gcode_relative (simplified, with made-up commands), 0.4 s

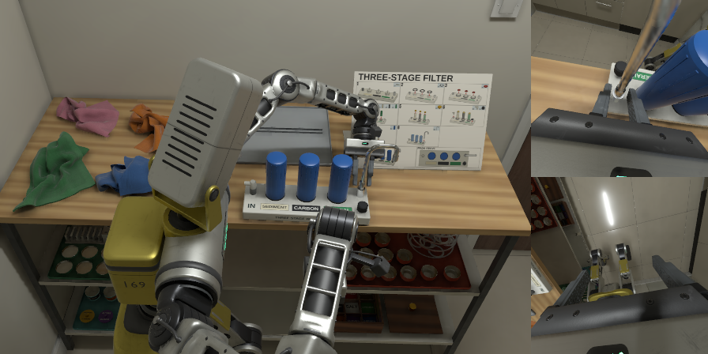R 309 -144 1112, 0 0 -100, 0 -100 0, 110. L 470 366 932, -5 -76 -65, -100 7 0, 29. Base. Camera 196 -675 1938, 0 72 -69, 100 1 1

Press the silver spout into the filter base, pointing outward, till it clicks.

T2 G91 G1 X2.5 Y29.4 Z41.4
